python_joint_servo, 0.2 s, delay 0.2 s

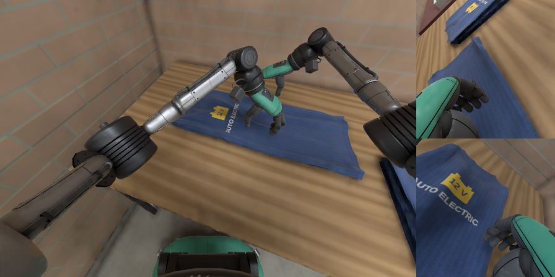R joints 82 30 -53 43 92 -79 -65, 669 -228 71, -1 0 -100, 34 94 0, 65, tips 15 7 124, 21 87 125, 4 86 125, -13 88 122, -28 89 109. L joints 73 -7 -55 61 76 -84 -55, 491 -172 74, 1 1 -100, 34 94 1, 64, tips 15 -7 124, 21 -87 125, 4 -86 125, -13 -87 121, -28 -89 109. Torso joints 191. Base. Head 0 42. Camera 164 0 448, 60 0 -80, 0 -100 0
right.servo_j([1.426, 0.516, -0.926, 0.753, 1.610, -1.383, -1.138])
right.gripper.move(0.065)
right.move_thumb(0.015, 0.007, 0.124)
right.move_index(0.021, 0.087, 0.125)
right.move_middle(0.004, 0.086, 0.125)
right.move_ring(-0.013, 0.088, 0.122)
right.move_little(-0.028, 0.089, 0.109)
left.servo_j([1.278, -0.121, -0.955, 1.058, 1.320, -1.471, -0.960])
left.gripper.move(0.064)
left.move_thumb(0.015, -0.007, 0.124)
left.move_index(0.021, -0.087, 0.125)
left.move_middle(0.004, -0.086, 0.125)
left.move_ring(-0.013, -0.087, 0.121)
left.move_little(-0.028, -0.089, 0.109)
torso.move(0.191)
base.move(0.000, 0.000, 0.000)
head.move(-0.001, 0.734)

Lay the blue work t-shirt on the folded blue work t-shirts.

right.servo_j([1.391, 0.507, -0.927, 0.737, 1.609, -1.351, -1.167])
left.servo_j([1.295, -0.083, -1.072, 1.047, 1.412, -1.380, -0.977])
left.gripper.move(0.065)
left.move_middle(0.004, -0.087, 0.125)
left.move_ring(-0.012, -0.087, 0.121)
